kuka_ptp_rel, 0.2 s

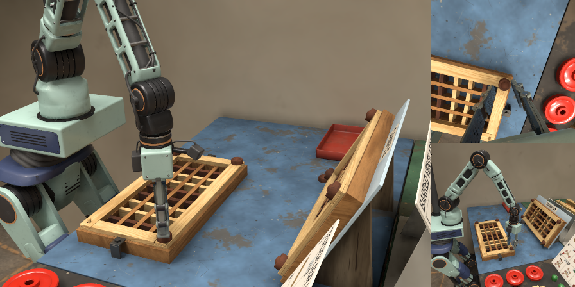R joints 28 34 3 116 -3 30 -53, 422 -187 86, 0 0 -100, 50 -87 0, 44. Torso joints 357. Base. Camera 941 -994 658, -40 83 -38, 91 42 -3

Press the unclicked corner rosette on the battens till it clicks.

PTP_REL {A1 -1.03, A2 -1.22, A3 0.02, A4 2.27, A5 0.02, A6 -1.05, A7 1.08}
